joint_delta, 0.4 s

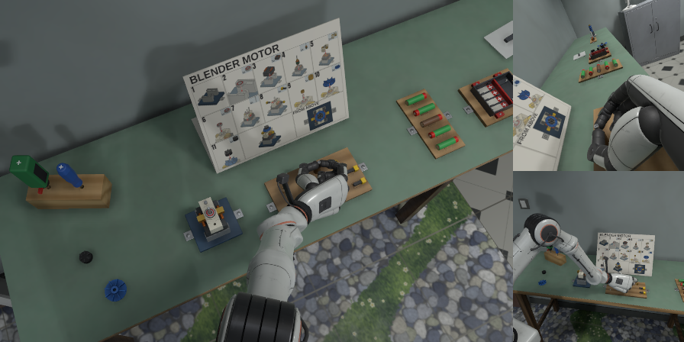R joints 22 48 103 50 -44 58, 755 -345 852, 82 -7 -58, -8 -100 0, 0, tips 25 55 154, 27 75 156, 9 61 100, -14 57 89, -30 56 81. Torso joints 527. Base. Camera 302 -98 1928, 39 -7 -92, -17 -99 0

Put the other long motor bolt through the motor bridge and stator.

R500496502501502497500t501506497i501494497m500500494r500501495l500501496 B500500500
